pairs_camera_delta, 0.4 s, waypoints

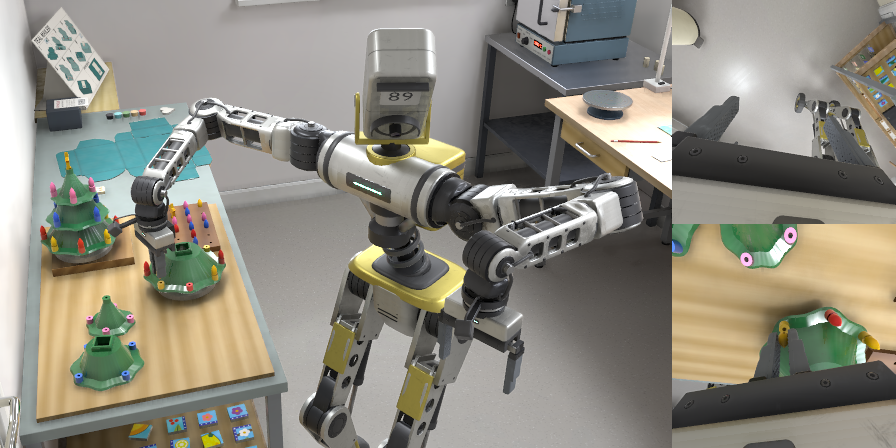R -410 107 1844, 0 86 51, -61 -41 68, 12. L 221 226 1255, 0 86 51, -74 -35 58, 110. Base. Camera 1942, 0 -86 -51

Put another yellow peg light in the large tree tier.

R: position x=+0 y=+13 z=+9 rotation rx=+0.0 ry=+0.0 rz=+0.0 grip=-12 | L: position x=+0 y=+0 z=+0 | base forward=+0 left=+0 turn_left=+0.0
